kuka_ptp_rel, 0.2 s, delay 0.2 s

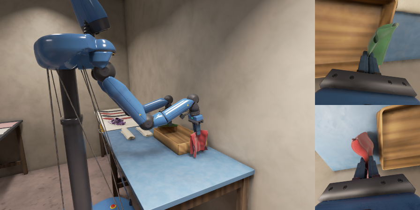R joints 6 29 88 1 -109 -8, 619 -266 159, 14 0 -99, -5 100 -1, 11. L joints -13 30 79 -13 -104 5, 616 143 115, 11 19 -97, 6 98 20, 6. Torso joints 682. Base. Camera -11 -1195 541, 36 92 -17, 93 -37 -4

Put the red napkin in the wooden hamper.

R: GRIP(7.9)
L: PTP_REL {A1 -2.18, A2 0.49, A3 -3.09, A4 -2.40, A5 1.37, A6 2.12}
L: GRIP(4.9)
